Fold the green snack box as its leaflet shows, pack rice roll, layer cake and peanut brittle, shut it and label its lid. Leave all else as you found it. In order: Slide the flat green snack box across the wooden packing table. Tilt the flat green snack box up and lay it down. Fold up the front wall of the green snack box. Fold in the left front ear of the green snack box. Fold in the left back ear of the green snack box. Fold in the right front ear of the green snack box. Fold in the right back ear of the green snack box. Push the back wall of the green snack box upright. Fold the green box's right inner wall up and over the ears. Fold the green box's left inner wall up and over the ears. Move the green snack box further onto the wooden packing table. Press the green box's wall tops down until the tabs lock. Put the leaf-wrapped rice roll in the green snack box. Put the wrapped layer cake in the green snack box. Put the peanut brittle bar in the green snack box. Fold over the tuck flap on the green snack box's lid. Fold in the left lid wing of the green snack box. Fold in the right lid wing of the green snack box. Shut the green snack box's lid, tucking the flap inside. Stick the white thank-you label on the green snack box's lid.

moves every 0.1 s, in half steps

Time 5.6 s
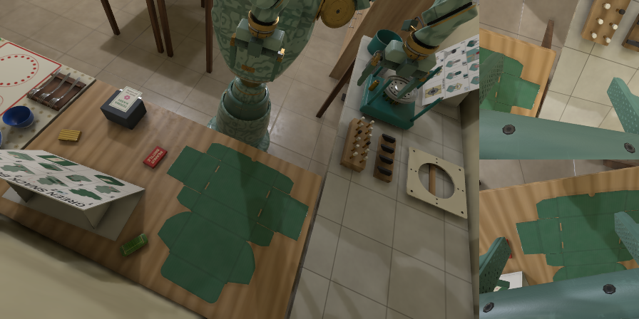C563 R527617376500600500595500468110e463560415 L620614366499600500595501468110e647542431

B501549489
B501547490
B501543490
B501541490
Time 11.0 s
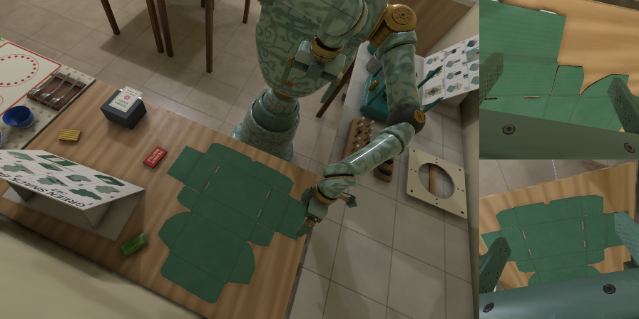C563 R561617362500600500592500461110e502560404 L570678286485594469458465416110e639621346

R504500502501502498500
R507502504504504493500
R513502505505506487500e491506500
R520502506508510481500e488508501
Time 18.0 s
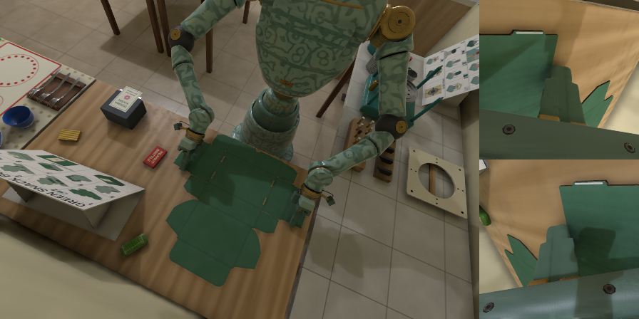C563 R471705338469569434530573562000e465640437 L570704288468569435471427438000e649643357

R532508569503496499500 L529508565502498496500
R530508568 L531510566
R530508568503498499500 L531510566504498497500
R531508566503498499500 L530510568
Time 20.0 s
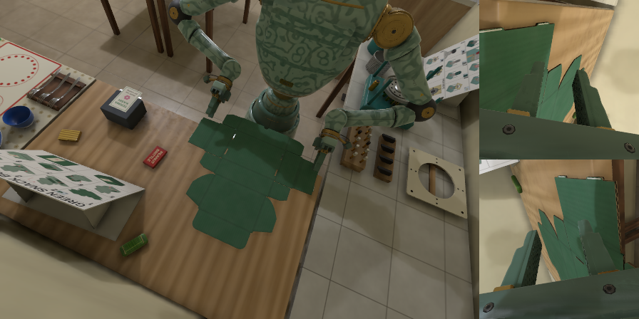C563 R494692395463541417517591537040e459642480 L597691339464545418482411459031e687644381

R522496552 L539496589488502505500
R509498521 L536496582489502503500
L522498552
L508500520
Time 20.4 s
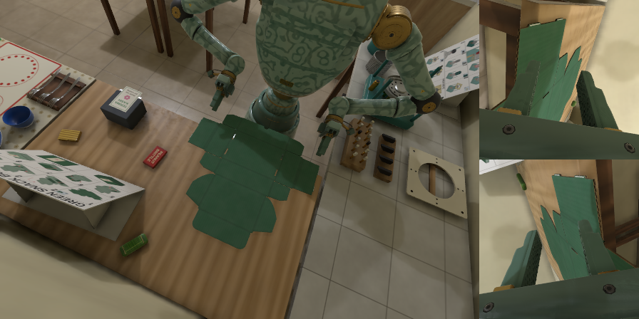C563 R497692402462538415516593534040e461643484 L604691354462538416484408465040e692643389

hold
hold
L500500500499500502500
hold
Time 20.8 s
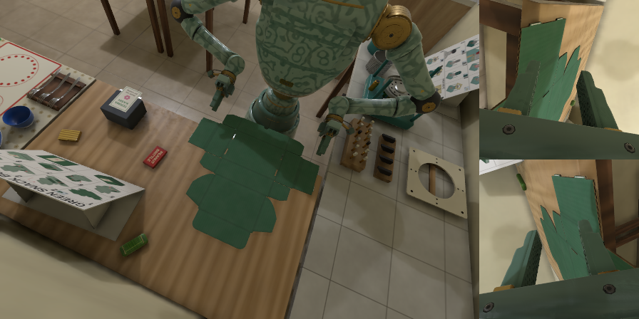C563 R497692402462538415516593534040e461643484 L604691354462538416485407466040e692643389

R500502500
hold
hold
hold
R502518505486498506500 L503518506486498506500
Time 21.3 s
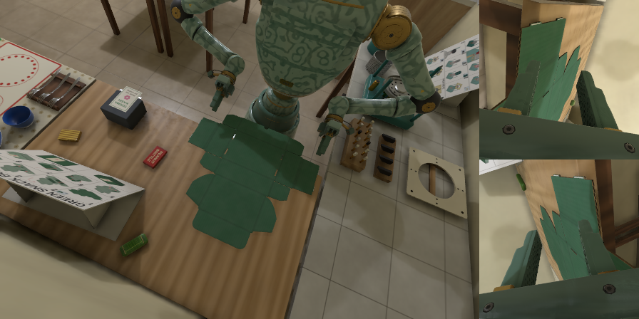C563 R497692402462538415516593534040e461643484 L604691354462538416485407466040e692643389

R504538509473498513500e525536495 L507538513471498512500
R506548510467498516500 L506548514466500514500
R504548502465498515494 L503548506466500514494
R495544484470500514500 L496544486471500512500
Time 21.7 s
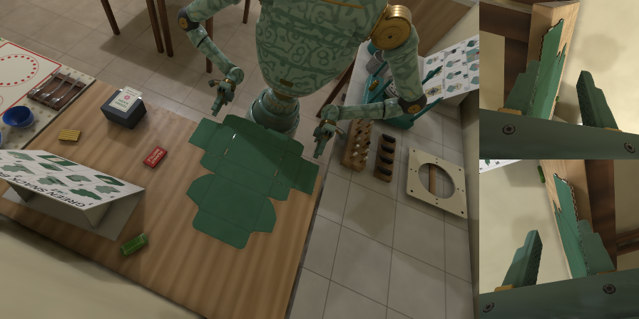C563 R497701403461513409505599512034e468652483 L605700356461513409495401488034e687653395

R486536466477500510496 L486536467477502510496
R507494504505500498500 L503502499502500501500
R513478523
hold
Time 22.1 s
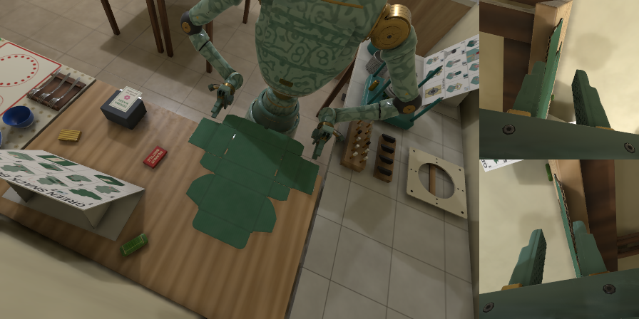C563 R497703403460509409504600509030e469654483 L604701356460510409497401491030e686654396

hold
hold
L501498498
L498492499
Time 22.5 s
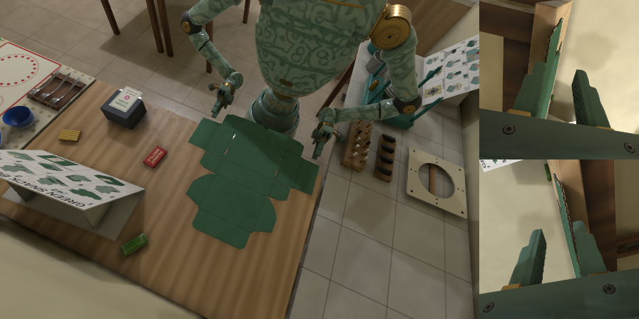C563 R497703402460510409504600509030e469654483 L604701356460510409496401490030e686654396

L494486499
L492484498
L496490500
hold
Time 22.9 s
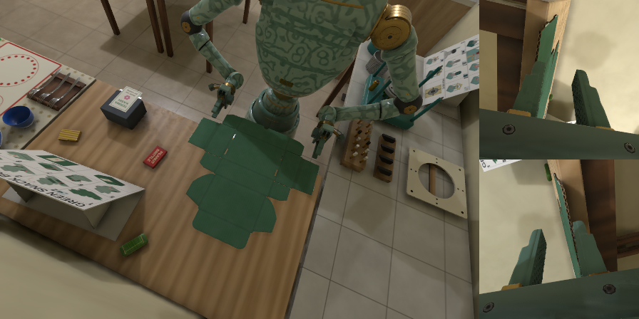C563 R497703402460510409504600509030e469654483 L603698356461510409496401490030e687653395

hold
hold
R491514484491500504500 L500500500514500494505
R482524466483500507500 L500502500529500488510
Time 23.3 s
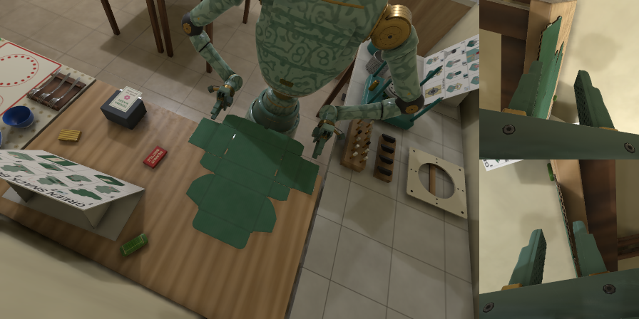C563 R496705400460505408502600504030e470655482 L603698356461518410493402483040e687652395

R480518453486502504500 L500502500535500485500
R480508453495502502470 L501504503535500485504
R486502470 L501502503535500485500
R494500490 L501504503535500485505
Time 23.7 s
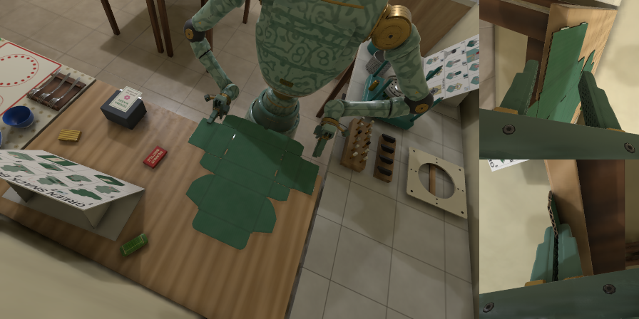C563 R492707392459500409500600500002e473658477 L604699356464545418482411459049e690647392

R498500499500500500500 L501508503535500485500
R500500500 L500514500534500486500
L495526484523500492500e489496474
L486534466512500495494
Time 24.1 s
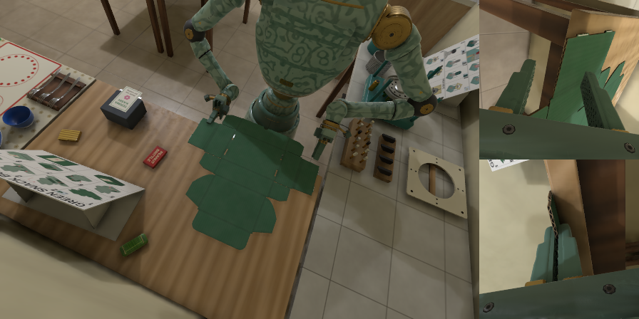C563 R492707392459500409500600499002e473658476 L603704354468563429474422442047e690645387

L481530451
L481518449502498501500
L488506467
L497500489500500500500
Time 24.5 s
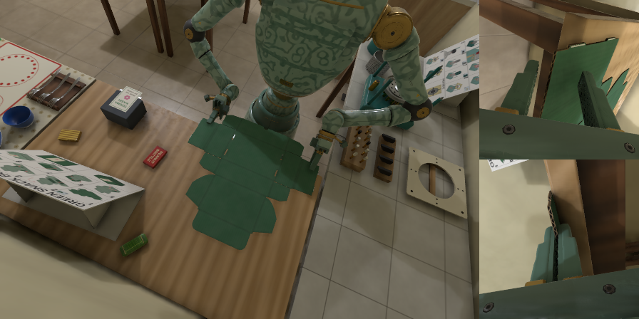C563 R492707392460500409500600499002e473658477 L599707346469564430474423441043e686647383

L500500500
L502500501500500500477
L500500500
hold
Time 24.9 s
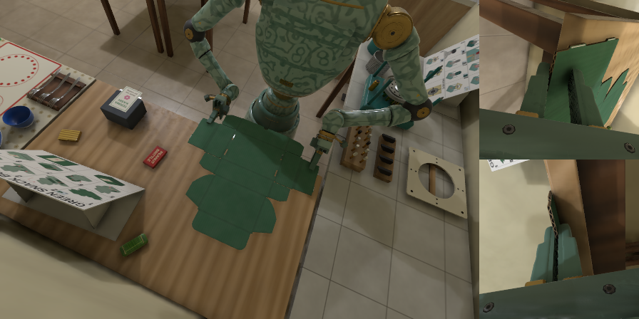C563 R492707392459500409500600500002e473658476 L599707346469564430474423441021e686647383

hold
R500498500503500499500 L499496502500500500495
R497482496514500494500 L496480498
R493466492529500488500 L494462494503500499492
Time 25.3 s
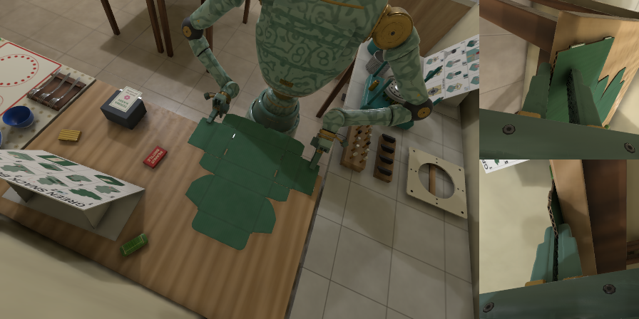C563 R492704392459508409504600508002e471656477 L599704345469563429475423442018e686647383

R490458488535500485500e450444501 L489454490
R490458488533500486500e454446496 L489456487503500499493
R491458484535500485500 L489454483
R490458481535500485500 L488456480501500498496
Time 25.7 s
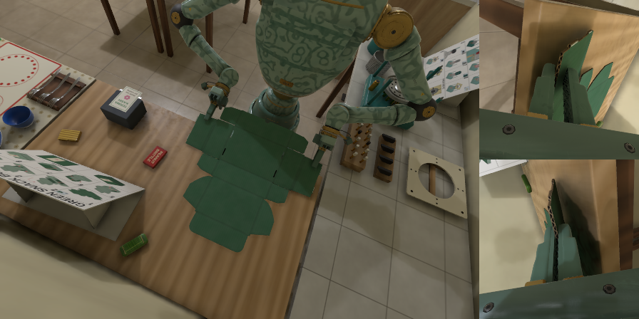C563 R490695389462536415515593533002e461645477 L597694342469564430474423441010e686644381

R489460478536500483500 L487458477
R485462476536500483500 L484458474502500501495
R484464474538500484500 L484460471504500500500
R485464472536498483500 L485464472509500496500e483486468
